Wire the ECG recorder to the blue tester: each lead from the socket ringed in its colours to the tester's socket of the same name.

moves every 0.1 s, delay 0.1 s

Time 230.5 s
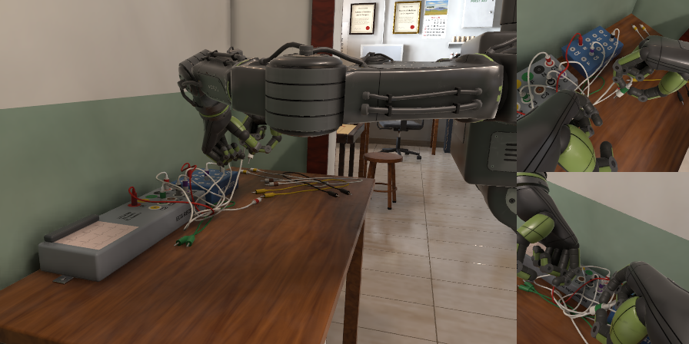C513 R497543496467590472405469510002t518534607i519555610m506545563r490543555l478542550e584496567 L499541470565575514559462429014t517473607i517433607m506456574r490460566l479461560e517502377

R473489551518491491500t502517490i505480485e495465489 L519484464491494529500
R474495548517492492500t502519488i505478483 L518485465491494529500
R477504546515493493500t503520487i506477482 L517487468491494526500
R479509544513494493500 L515488473493495522500
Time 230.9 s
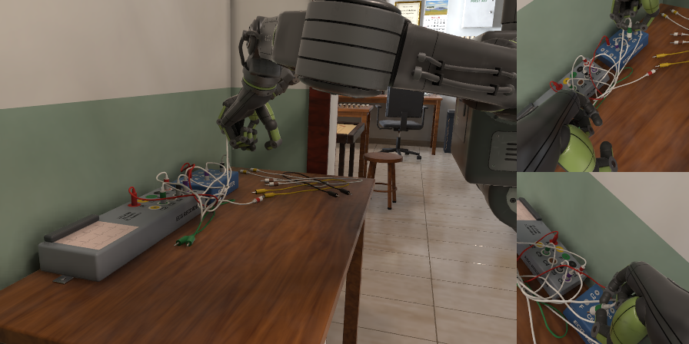C513 R485539519482598494402481490002t517534607i518555610m506545563r490543555l478542550e583482563 L505535454525596508578484439014t517473607i517433607m506456574r490460566l479461560e525491359

R480514540511494494500 L511492481495497515500
R483515534510495496500 L506495489496499509500
R488515526508497498500 L503497495
R493513517505498498500 L502498499499500501500
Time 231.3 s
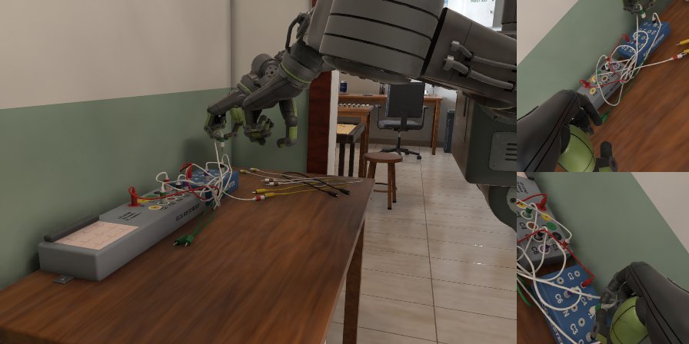C513 R477545536491599509402493480002t517534607i518555611m506545563r490543555l478542550e577486560 L508532445501600501583500444014t517473607i517433607m506456574r490460566l479461560e529488353

R497510508 L502499500
R500506503
R501502500501500501500t502516490i505480485
Rt501512493i503484489m500500499
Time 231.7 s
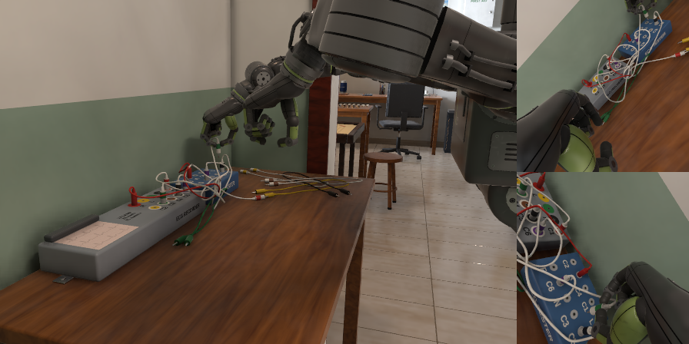C513 R474549541492599513403496478002t518534607i518555611m506545563r490543555l478542550e574490558 L508532445500600500583500445014t517473607i517433607m506456574r490460566l479461560e529487353

Rt501510495i503486491
Rt501510494
R501499500
hold
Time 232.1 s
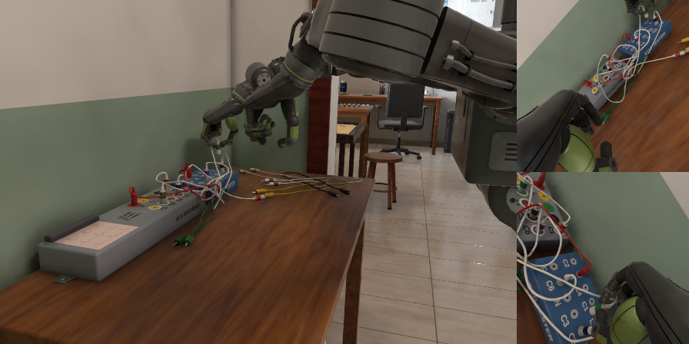C513 R474550541492599514403495478002t517533607i519555611m506545562r490543555l478542550e574490558 L508532445500600500583500444014t517473607i517433607m506456574r490460566l479461560e529487353

R500501501500500502500t501511494i503485490m500500501
R499505501500500504500
R499510501500500504500t501512493
R499513501500500504500i503484489e499504500
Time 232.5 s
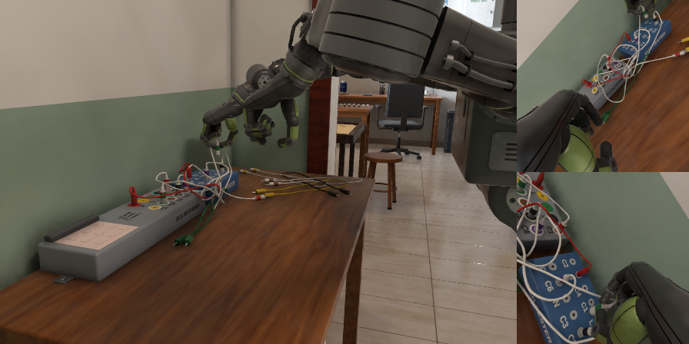C513 R474551541489598514403493478002t517533607i518555611m506545562r490543555l478542550e575491559 L508532445500600500583500444014t517473607i517433607m506456574r490460566l479461560e529487353

R500514501
R501513500
R501511499
R501507500
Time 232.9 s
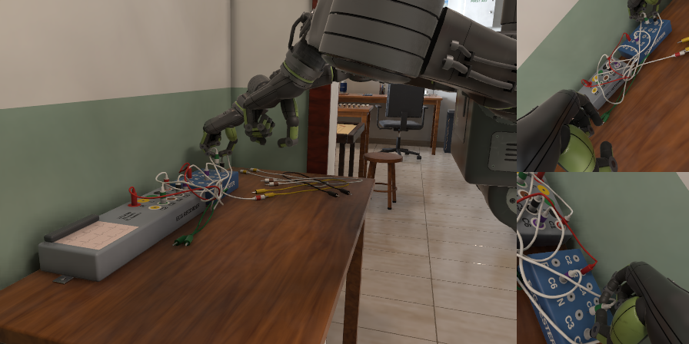C513 R473557541486598514403489477002t517533607i519555611m506545563r490543555l478542550e575493559 L508532445500600500583500444014t517473607i517433607m506456574r490460566l479461560e529488353

R501502500
hold
hold
hold
hold
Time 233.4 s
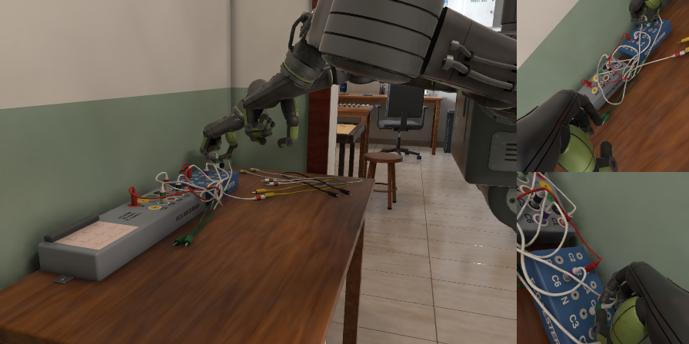C513 R473559541486598514403489478002t517533607i519555611m506545563r490543555l478542550e574494559 L508532445500600500583500444014t517473607i517433607m506456574r490460566l479461560e529488353

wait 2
R502501500501500501500
R502503500
R501504500501500501500
R501505500
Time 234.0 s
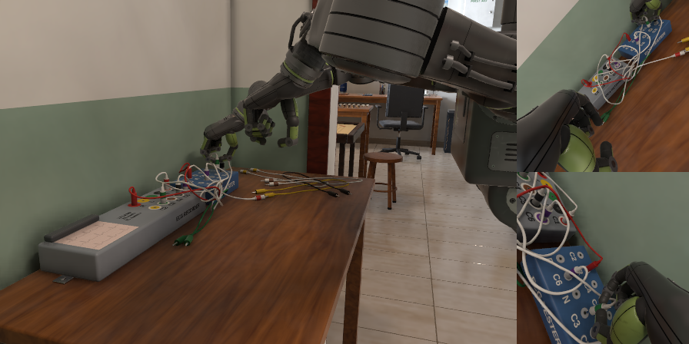C513 R473560541485598515403489477002t517533607i519555611m506545563r490543555l478542550e575494559 L508532445500600500583500444014t517473607i517433607m506456574r490460566l479461560e529488353

R501505499
R501504500
Rt502514492i503483487
Rt502516491i503481486
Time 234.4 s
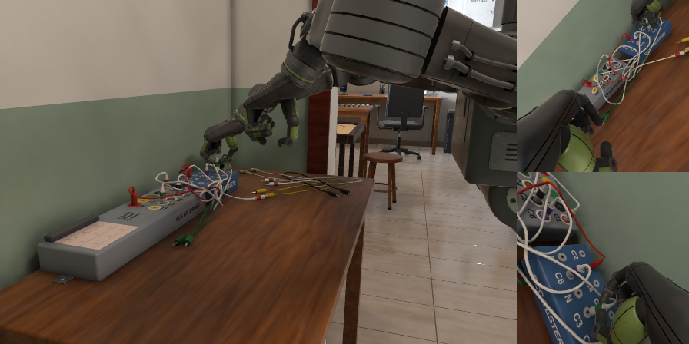C513 R473562541484598515403488477001t517534607i519555611m506545563r490543555l478542550e574495559 L508532445500600500583500444014t517473607i517433607m506456574r490460566l479461560e529488353

Rt503518489i504479484
Rt503520488i505478482
R501502500t503521487i505477481
R501504500
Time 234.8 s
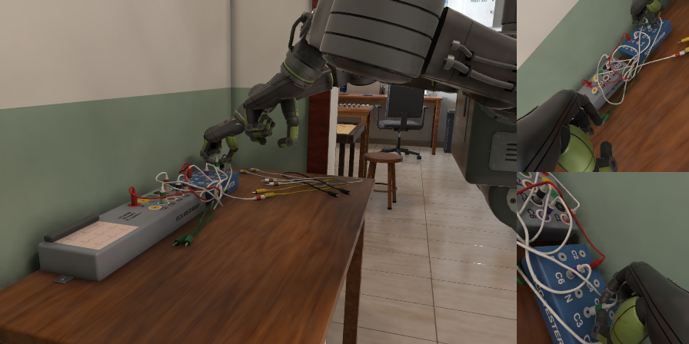C513 R473562541485598515403488477001t517534607i519555611m506545563r490543555l478542550e574495559 L508532445500600500583500444014t517473607i517433607m506456574r490460566l479461560e529488353

R501507500
R501509500
R501509500
R502512500
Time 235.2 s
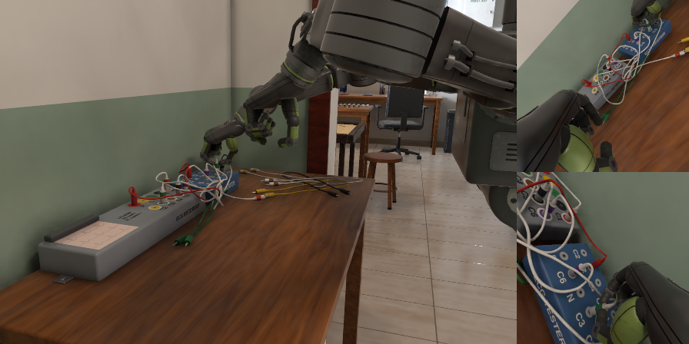C513 R473563541484598515403488477001t517534607i519555611m506545563r490543555l478542550e574496559 L508532445500600500583500444014t517473607i517433607m506456574r490460566l479461560e529488353

R501514501
R502516501
R502518501
R502516501
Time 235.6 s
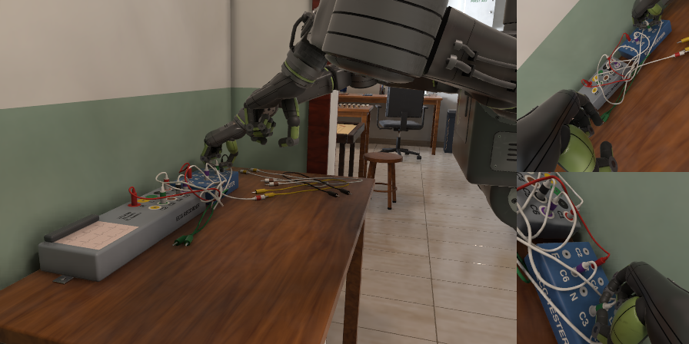C513 R473565541483597515403487477001t517534606i519555610m506545563r490543555l478542550e574497559 L509532445500600500583500444014t517473607i517433607m506456574r490460566l479461560e529488354

R502518501
R502519501
hold
hold
Lt504498501i500497502m500500501
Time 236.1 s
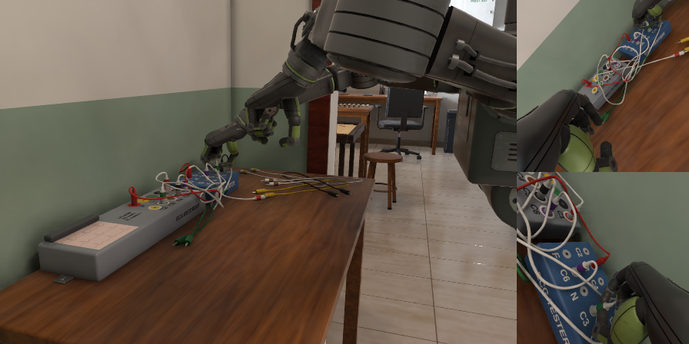C513 R473565541483597515404486477002t516534606i519556610m506545563r490543555l478542550e574497559 L509531444500600500583501444014t517473607i517433607m506456574r490460566l479461560e529488354

Lt525485502i498485509m500498517r500500505l500500501
Lt543467495i502451506m498473545r498491535l500500514
Lt543451482i507436493m497421544r494448554l493478540
Lt522444470i509445482m499401514r492404530l481436537
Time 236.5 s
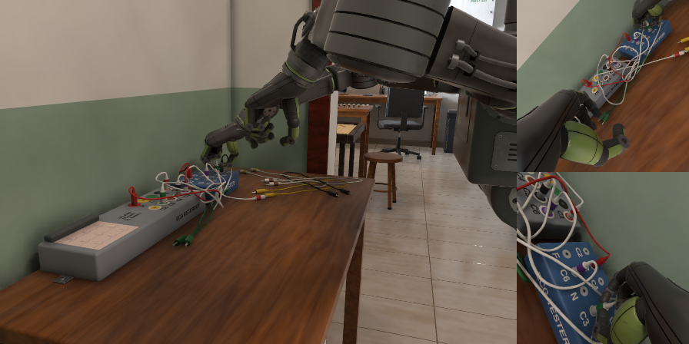C513 R473565541483597515404486477002t516534606i519556610m506545563r490543555l478542550e574497559 L509531444500600500583501444016t552453608i517400618m504444609r490459589l479462569e529488354

Lt496451468i508475486m501419481r493412500l480419509
Lt490472480i504491492r499451482l485442488
Lt494490491i502499498m501490491
Lt496503506i502506506m500522515r502507505l499498498
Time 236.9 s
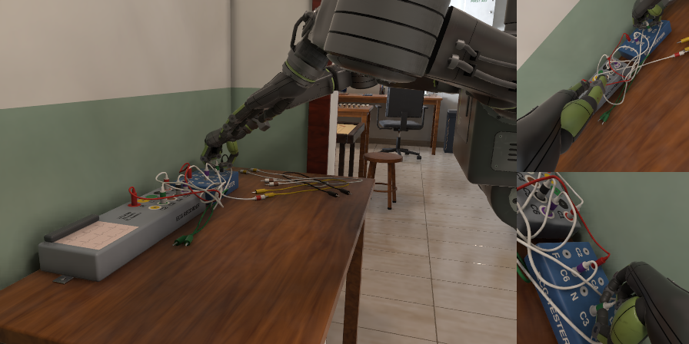C513 R473565541483597515404486477002t516534606i519556610m506545563r490543555l478542550e574497559 L509531444500600500583501444029t561398574i526360600m504348604r482363605l458382591e529488354

Lt493512515i503514512m500580518r504553516l503519512
Lt484518519i502525518m501607479r507594490l513563509
Lt477517514i502520513m501580442r506585450l520578476
Lt480512506r505545443l515556452
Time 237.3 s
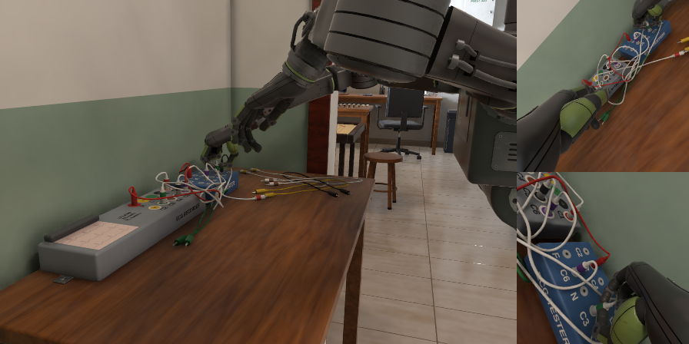C513 R473565541483597515404486477002t516534606i519556610m506545563r490543555l478542550e574497559 L509531444500600500583501444000t548412591i529379615m505447607r487441611l467426604e529488354

Lt488506502i500507504l509518458
Lt497503499i499505502m500500493
Lt500503501r500499495l501499495
R502514501t503517493i504479487m500499501r500500501l500500501 L496503500500499500500r500498496
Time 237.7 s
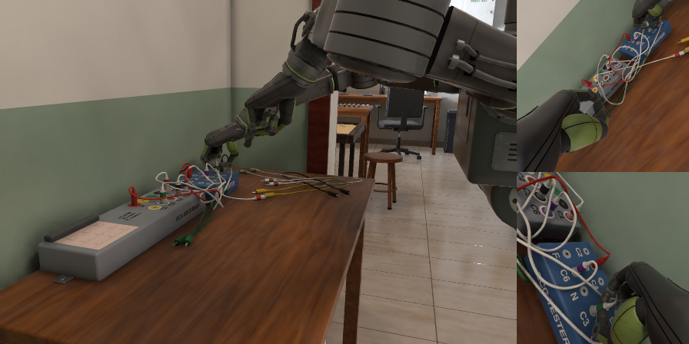C513 R473565541483597515404486477002t516534606i519556610m506545563r490543555l478542550e574497559 L509531444500600500583501444000t533420594i529390621m505460565r490464563l478463556e529488354

R501507501t503504508i500495505m500499505r500497503l501499503 L492508498501498501500t500501501r500500498l500500499
R501503501t499483517i497519514m500499506r500497506l501498507 L484515495502496504500r500499499
Rt499472516i497535514m500498508r500498509l501498505 L476523491503493507500
Rt498469510i497538508m500500505 L469532488504490509500
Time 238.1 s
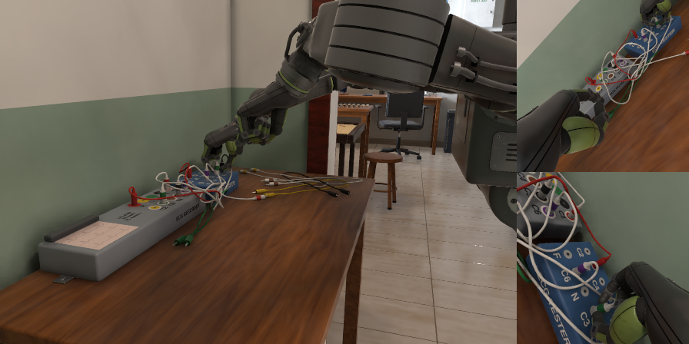C513 R473565541484598515403488477011t517527619i517562621m506544568r490540560l479540555e574497559 L503536443496600502586505448000t533422595i529390621m505460564r490463559l478463554e529490352

R503504501t497476504i499534501m500500506l500500502 L464538485505488510500e504522491
R502507501t500479500i500527497r500500502 L464542485505489510500e503522495
R501508501t501483499i500524496m500500502l500500502 L469542489504491509500e500522498
R500507501t503486498 L478539493502493507500
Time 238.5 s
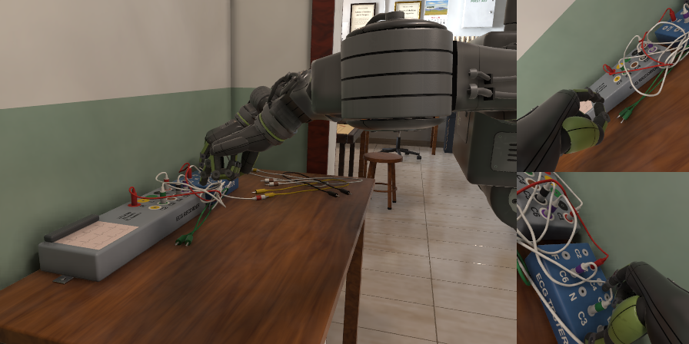C513 R474563541484597516403488477046t512504625i515588626m506543575r490540566l478540558e574497559 L488552437482598508591520463000t533422595i529390621m505460564r490462559l478463554e531499349

R500506500t504490499i500520496 L488533496501496504500
R499504498t505494499l501500501 L495524498
R499499497t504498499 L498516500
R500496495t504500500i501516496 L499509500500500501500
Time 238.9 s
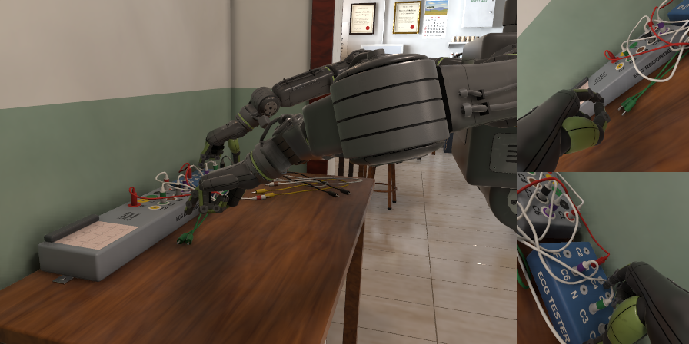C513 R475564541484598516403488477058t514495624i514592626m506544574r490540566l479539559e575497560 L484565436477597508592525468000t533422595i529390621m505460564r490462559l478463554e530506349

R500493494t503502500
R501489493t502503500i502513495
R502484491t501504500i502512496e501487499
R503481490t500504500i501511496
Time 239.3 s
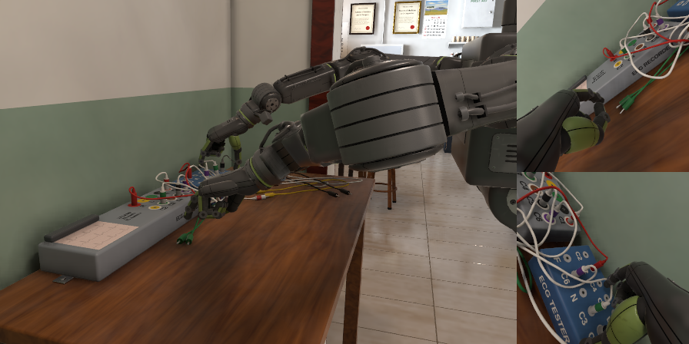C513 R475561540485598516403488478055t517499624i515594625m506544574r490540566l479539559e576495560 L483567436476597508591525468000t533422595i529390621m505460564r490462559l478463554e530508350

R504477489i501510497
R504475488t499502500i500509498
R504473488t499501500
R504471486t500505497i500494491
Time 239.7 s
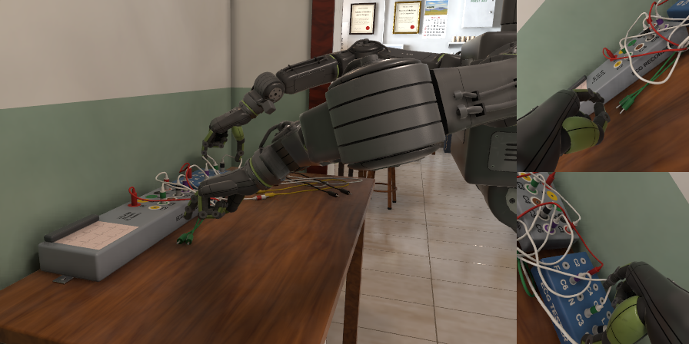C513 R478554537486598516403490478049t516503624i515591625m506544574r490540566l479539559e577490561 L483567436476597508591525468000t533422595i529390621m505460564r490462559l478463554e530507350

R505469484498500503500t501510490i501488483
R510466478494501505500t500511484i501492484
R519469475490502506500t500509486i501492491e517488510
R529481473484505506500t500508492i501490498
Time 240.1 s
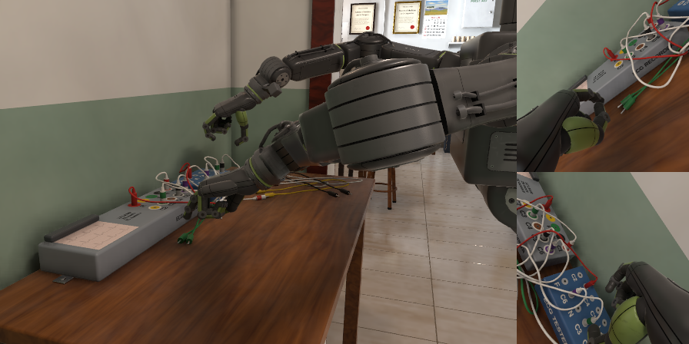C513 R481543530483598511403485480030t516515612i516577609m506544574r490540566l479539559e580485562 L483567435476597508591525468000t533422595i529390621m505460564r490462559l478463554e530507350

R536483468477508507500t501509497i501495500
R541484464473509508500t501505499i501495500
R543485461472509509500t500502500i500496500
R542486461473509509500
